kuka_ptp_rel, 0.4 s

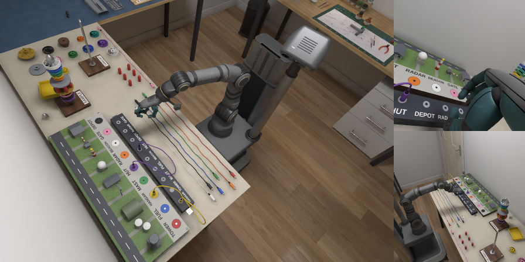R joints -6 -7 -17 88 -11 50 24, 500 -101 142, 27 5 -96, 84 -49 21, 10, tips 15 23 90, 14 55 92, 5 37 62. Torso joints 231. Base. Camera 805 411 987, -43 -33 -84, -75 65 13

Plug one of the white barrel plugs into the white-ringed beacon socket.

PTP_REL {A1 0.45, A2 0.04, A3 -0.90, A4 0.44, A5 -4.73, A6 1.48, A7 -12.66}
GRIP(7.3)
SET_thumb({thumb_x -0.5, thumb_y 2.3, thumb_z -1.2})
SET_index({index_x 1.1, index_y -2.8, index_z -1.9})
